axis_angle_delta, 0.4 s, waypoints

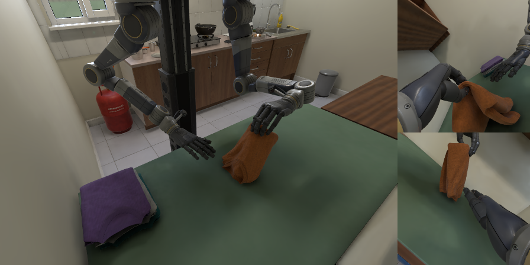R 297 -150 819, 46 13 -88, 85 23 48, 30, tips 56 104 74, 26 143 97, 5 153 102, -17 145 97, -40 123 85. L 443 -1 981, 2 -66 -75, -2 75 -66, 1, tips 15 -42 123, 21 -57 125, 5 -57 125, -13 -52 122, -28 -54 109. Base. Camera 747 -432 1354, -66 43 -61, 56 83 -2

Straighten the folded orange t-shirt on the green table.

right position: 0.0 0.0 0.0; gripper: 2.9; thumb: -0.1 0.0 0.0; index: 0.0 0.0 -0.1; middle: -0.1 0.0 0.0; ring: 0.0 0.0 0.0; little: 0.0 0.0 0.0
left position: 0.2 -0.2 4.1; rotation: -0.77 -0.08 0.63 6.0; gripper: 0.0; thumb: 0.2 -1.4 -0.6; index: -0.1 0.9 -0.4; middle: 0.0 0.5 -0.2; ring: 0.0 0.0 0.0; little: 0.0 0.0 0.0
base: 0.0 0.0 0.0
